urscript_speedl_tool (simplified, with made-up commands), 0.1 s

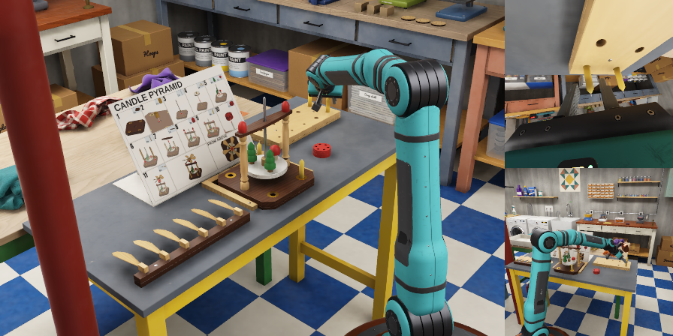R 235 824 1966, 16 71 69, -97 0 22, 37. Base. Camera 904, -1 48 88, 100 3 0

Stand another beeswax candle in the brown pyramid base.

speedl(in_tool([-0.001, -0.001, 0.050, 0.00, 0.00, 0.00]), a=5)
rq_move(170)
set_base([0.000, 0.000, 0.00])
